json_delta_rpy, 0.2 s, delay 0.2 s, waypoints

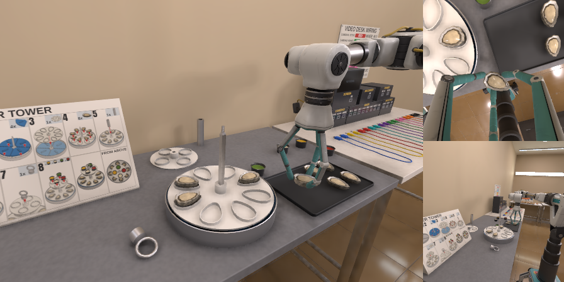R 385 -142 931, 0 0 -100, -89 -46 0, 44, tips 0 -28 199, 25 14 199, -25 14 199. Base. Camera 185 405 1253, 65 -65 -38, -70 -71 1

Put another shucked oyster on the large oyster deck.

{"arm": {"position": {"x": 28.9, "y": 91.7, "z": 23.0}, "rotation": {"roll": 0.1, "pitch": 0.3, "yaw": 35.5}, "grip": 0.16, "thumb": {"thumb_x": 0.0, "thumb_y": 6.0, "thumb_z": -1.0}, "index": {"index_x": -8.0, "index_y": -3.9, "index_z": -2.0}, "middle": {"middle_x": 8.9, "middle_y": -4.0, "middle_z": -2.0}}, "base": {"forward": -0.5, "left": -0.4, "turn_left": 0.0}}
